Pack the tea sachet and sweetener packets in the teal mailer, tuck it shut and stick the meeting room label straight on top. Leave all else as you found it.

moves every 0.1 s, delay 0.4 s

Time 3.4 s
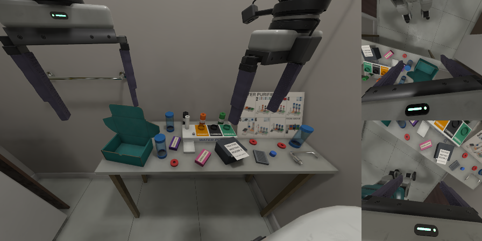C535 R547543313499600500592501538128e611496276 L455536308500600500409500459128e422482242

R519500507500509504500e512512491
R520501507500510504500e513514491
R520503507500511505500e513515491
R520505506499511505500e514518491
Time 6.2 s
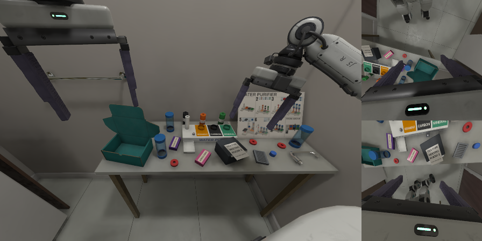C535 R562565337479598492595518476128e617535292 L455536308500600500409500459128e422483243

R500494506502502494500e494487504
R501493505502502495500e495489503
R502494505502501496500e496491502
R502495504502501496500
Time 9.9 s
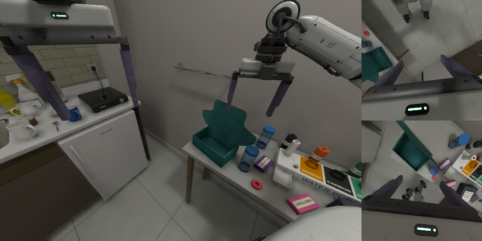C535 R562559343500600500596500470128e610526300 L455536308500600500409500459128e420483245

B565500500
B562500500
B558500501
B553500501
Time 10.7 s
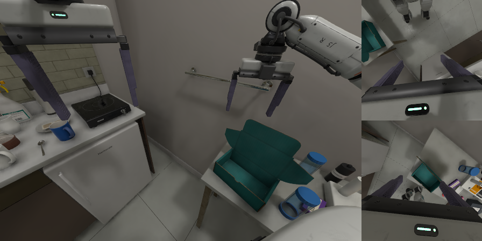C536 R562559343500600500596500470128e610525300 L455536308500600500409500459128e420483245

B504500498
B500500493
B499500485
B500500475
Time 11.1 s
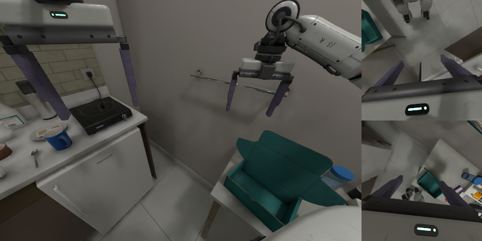C536 R562559343500600500596500470128e611525298 L455536308500600500409500459128e422483243

R501500501 B500500466
L501500501 B501500458
R501500499 B501500450
L501500500 B500500443
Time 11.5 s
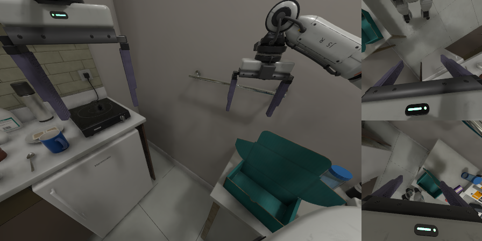C535 R562559343500600500596500470128e612525296 L455536308500600500409500459128e422483244

R501500500 B500500437
B500500432
B500500427
B500500424
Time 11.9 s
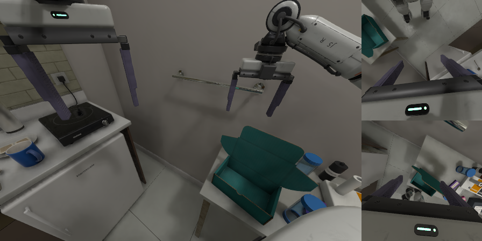C535 R562559343500600500596500470128e613526295 L456536308500600500409500459128e423483245

L501500500 B500500422
B500500420
B500500420
B500500421
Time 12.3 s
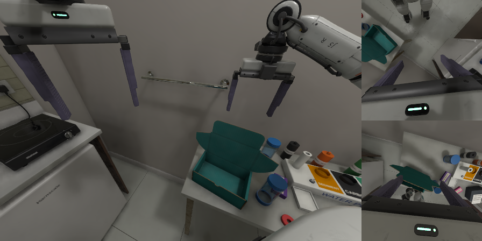C535 R562559343500600500596500470128e614526294 L456536308500600500409500459128e423483245

R500500499 B500500424
B500500427
R500500500 B500500431
B500500435
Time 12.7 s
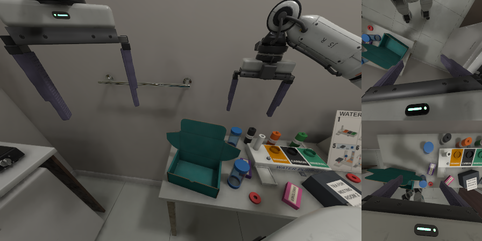C535 R562559343500600500596500470128e614526294 L456536308500600500409500459128e423483245

L499500500 B500500441
B500500448
R499500500 B500500456
B500500464
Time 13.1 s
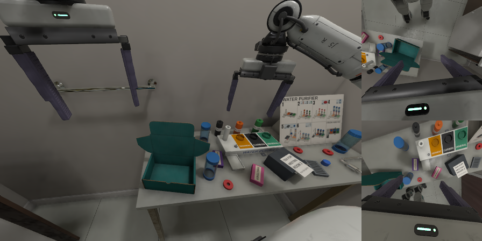C535 R562559343500600500596501470128e613526295 L456536308500600500409500459128e423483245

B500500473
R499500500 L499500500 B500500482
R498500500 B500500491
L499500499
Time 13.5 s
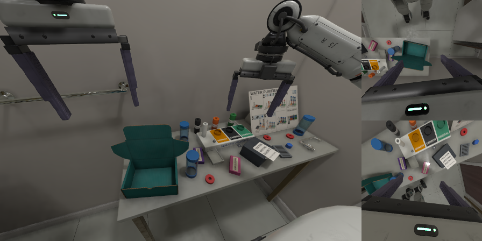C535 R562559343500600500596501470128e612526296 L456536308500600500409500459128e422483244

hold
L500500500
hold
hold
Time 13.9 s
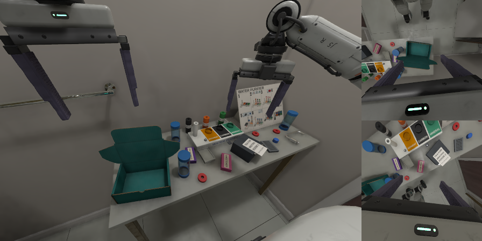C535 R562559343500600500596500470128e611525298 L455536308500600500409500459128e421483243

hold
R499508500500500500460 L494504502500496500460
R499518499500500500460 L488510504500492500460
R499532498500500500460 L481516507500487500460
R497543498 L475520509500483500460
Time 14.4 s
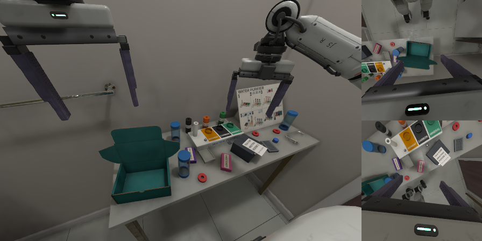C535 R562559343500600500596500470128e611525298 L455536308500600500409500459128e421483243

R497549498500500500460 L473521510500482500460
R497551497500500500470 L472521510500481500460
R497552497 L472522510500481500460
R497552497 L473522510500481500460e493506502
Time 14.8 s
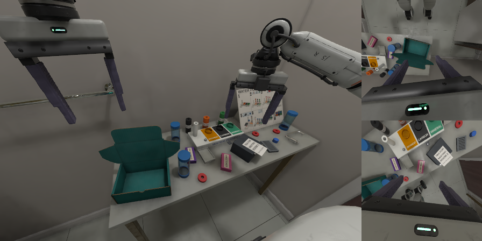C535 R561573343500600500596500471103e614530296 L448542311500600500418500443088e417485243

R497552497 L473521510500482500474
R497551497 L473521510500482500500e489512505
R497548498 L473521510500481501500e486516506
R498542499 L473522510500481501500
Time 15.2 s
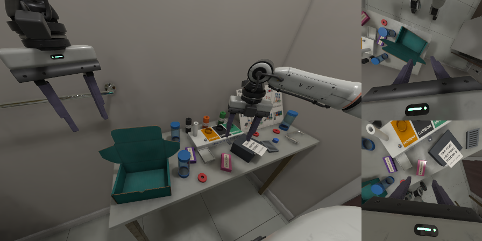C535 R560596341500600500596500471073e617536293 L435552316500600500438500422048e413488244

R499530499 L473521510500482500500e488517506
R500518500 L473521510500482500500e489518506
R499508500 L472521510501481500500e489518506
L472522510501481501500e489520507
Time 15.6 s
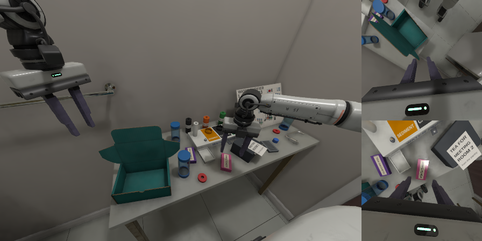C535 R558617340500600500596500471073e616540294 L424561320500600500463500407035e408494247

L473522510500482501500
L474521509500483500500
L480516508500486500500
L486511506500490500500
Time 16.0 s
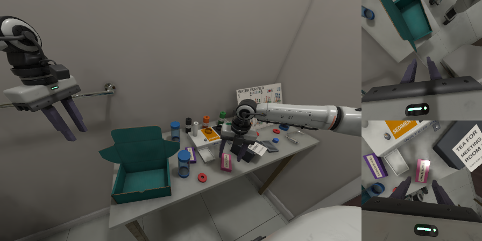C535 R558622340500600500596500471073e616540294 L411571325500600500491500400035e403503250

L493506503501495501500
hold
L499499500500500500500
hold
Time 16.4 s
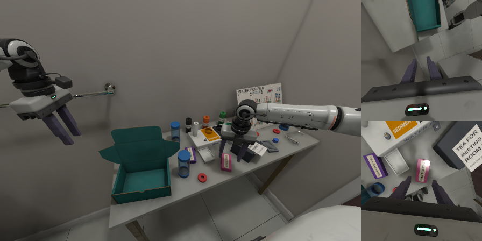C535 R558622340500600500596500471073e616540294 L402578328501600499512499401035e403509254

L501500500500500500500
hold
hold
R501505504
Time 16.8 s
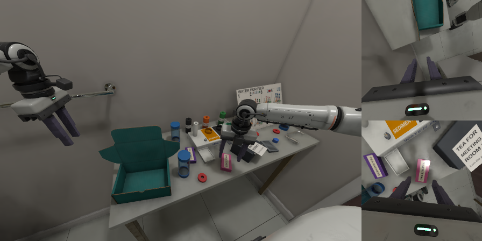C535 R558622340500600500596500471073e616540294 L401578329500600500514500401035e402510254

R502512509e496498505
R503520512500501500500e494499508 Le498503500
R503524513
R502525508
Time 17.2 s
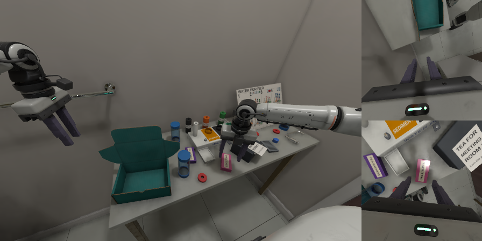C535 R558623341500600500596500471073e616540295 L402578329500600500514500401035e402509254

R501524502
R500520500
R500515500
R500508500
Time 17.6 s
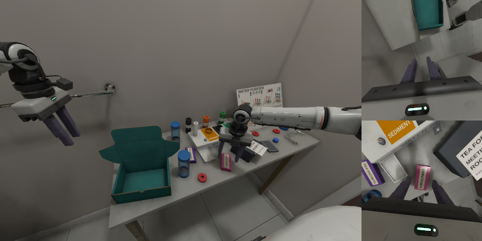C535 R560632346500600500595500470073e613541298 L402578329500600500514500401035e402510253

hold
R500500500
R500500500500500500481
hold
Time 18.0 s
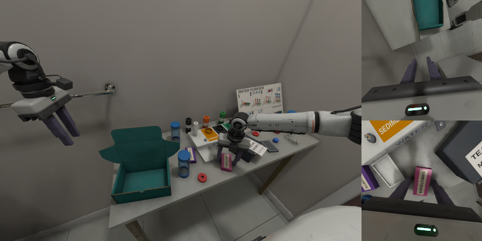C535 R560639346500600500595500470073e611543299 L402578329500600500514500401035e402510253

hold
hold
hold
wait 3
R500500500500500500497
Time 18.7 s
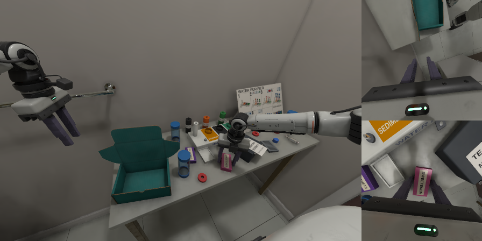C535 R560639346500600500595500470054e611543300 L402578329500600500514500401035e402510253

hold
R500500500500500500497
hold
hold
hold
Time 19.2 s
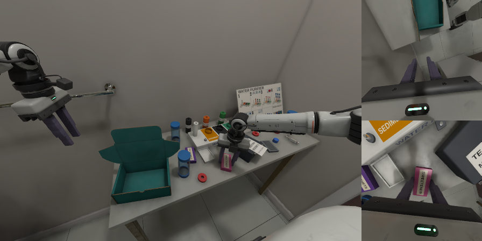C535 R560639346500600500595500470049e611543300 L402578329500600500514500401035e402510253

R500496500
R499488500
R495479497500499500500
R488471492500498500500
R479468484500497500500
R470469478500496500500
R465472475499495500500e492490508
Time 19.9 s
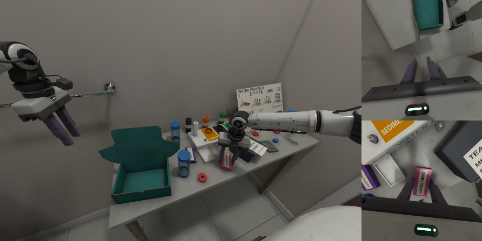C535 R559634345500600500595500470049e612542299 L402578329500600500514500401035e402510253

R463473474499495500500
R463473473500495500500
R463473472500495500500
R463473473499495500500
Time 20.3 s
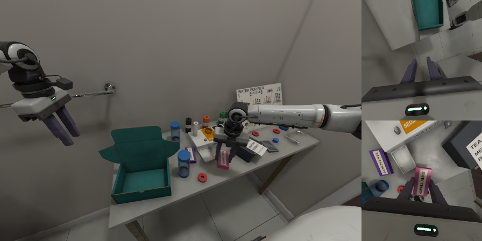C535 R546621336500600500597500476049e611538300 L402578329500600500514500401035e402510254

R463473473499495500500e473485518
R462474474499495500500e470483518
R461475475500495501500e466484517
R460480479500495501500e463484516
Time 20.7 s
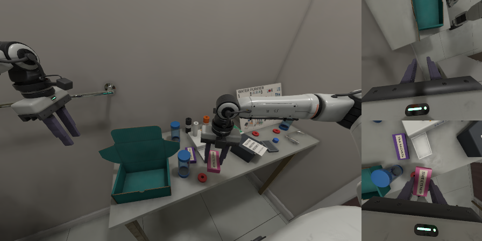C535 R530609325500600501599500484049e602534307 L402578329500600500514500401035e402510254

R459486483499495500500e459485515
R457493489499495500500
R454500495500495501500
R451506500500495501500
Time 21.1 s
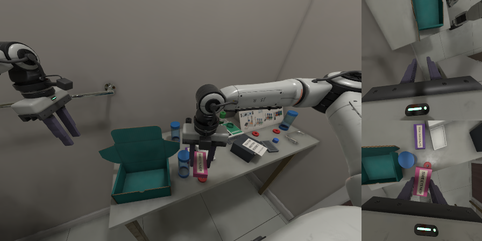C535 R513598314500600501600500491049e588527315 L402578329500600500514500401035e402510254

R450511504500495501500
R449514506500494501500
R449515507500494501500
R449515507500495501500e451508497
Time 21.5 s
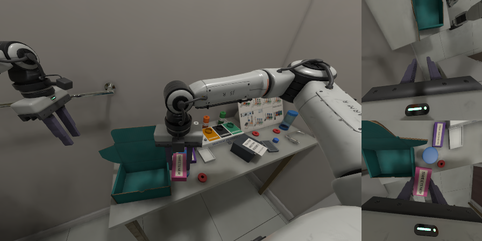C535 R493597312501600500600499499049e566524321 L402578329500600500514500401035e402510253

R449515508501495501500
R452516508501495501500
R457517507501496501500
R469517505501497501500
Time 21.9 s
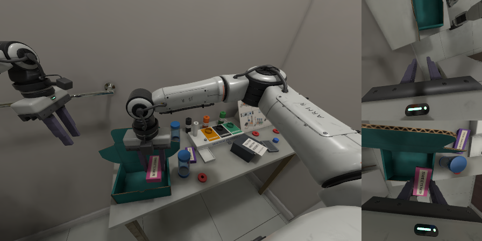C535 R470604314501600499600499507049e544528322 L402578329500600500514500401035e402510253

R485515503
R495510503500499501500
hold
hold
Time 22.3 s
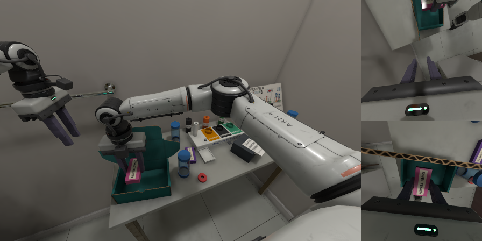C535 R452611317501600500599499513049e526534317 L402578329500600500514500401035e402510253

hold
R500507500
R500517500
R500530500
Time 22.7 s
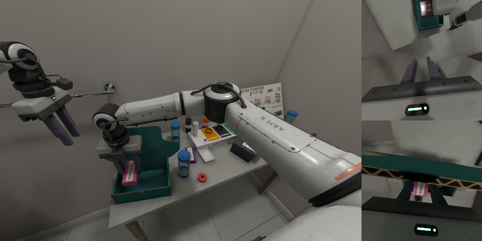C535 R450614317500600500599500514049e525535317 L402578329500600500514500401035e402510253

R500539500
R500540499
R500535500
R500525500
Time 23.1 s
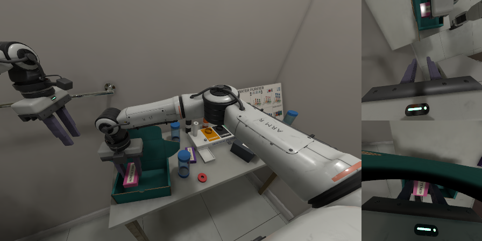C535 R450621318500600500599500514049e524539317 L402578329500600500514500401035e402510253

R500516500501500500514
R500507500
hold
R500500500
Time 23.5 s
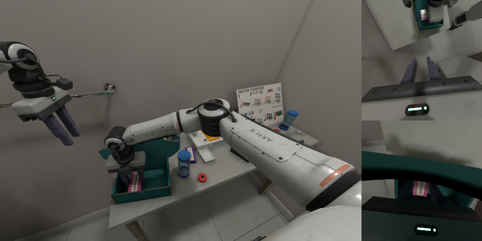C535 R450636317500600500599500514049e522548316 L402578329500600500514500401035e402510253

hold
hold
hold
hold
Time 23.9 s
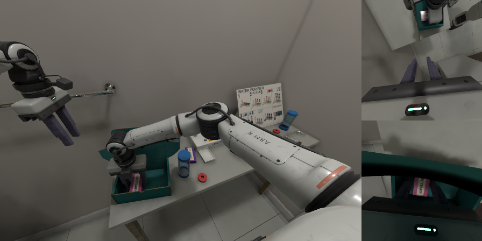C535 R450638317500600500599500514063e522549316 L402578329500600500514500401035e402510253

R500491500
R500482500
R501472500
R502464500499500500508
R506459503
R512458504500501500500
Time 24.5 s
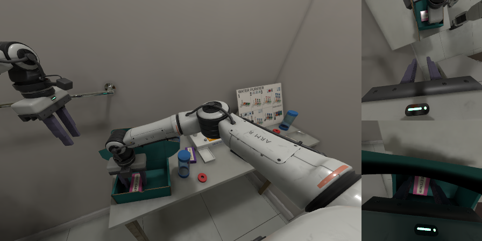C535 R450634317500600501599500514063e523546316 L402578329500600500514500401035e402510253

R518457507e520471506
R523455508e524472506
R526455509
R527455509
